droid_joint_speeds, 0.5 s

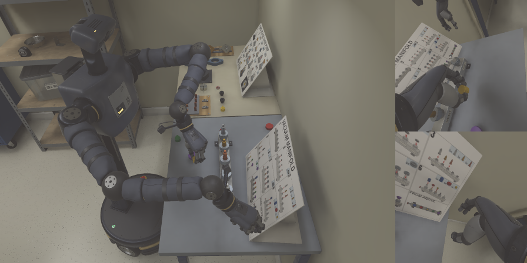R joints 78 34 -66 53 62 -61 16, 756 -310 153, 1 0 -100, 100 3 1, 58, tips 15 11 124, 24 83 125, 6 84 125, -10 40 66, -21 39 60. L joints 102 14 -108 109 57 -60 80, 482 -73 134, 0 0 -100, -88 48 0, 15, tips 15 -31 124, 25 -61 125, 7 -61 125, -10 -41 58, -21 -41 52. Torso joints 713. Base. Camera 833 -791 1062, -30 65 -69, 93 35 -7

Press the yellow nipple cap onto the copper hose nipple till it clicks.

[0.00, 0.00, 0.00, 0.00, 0.00, 0.00, 0.00, 0.40, 0.000, 0.000, 0.000, 0.000, 0.000, 0.000, 0.000, 0.000, 0.000, 0.000, 0.000, 0.000, 0.000, 0.000, 0.000, 0.09, 0.27, 0.04, -0.36, 0.42, 0.21, -0.71, 1.00, 0.000, 0.000, 0.000, 0.000, 0.000, 0.000, 0.000, 0.000, 0.000, -0.002, -0.001, -0.001, -0.001, -0.002, -0.004, 0.000, 0.000, 0.000, 0.000]
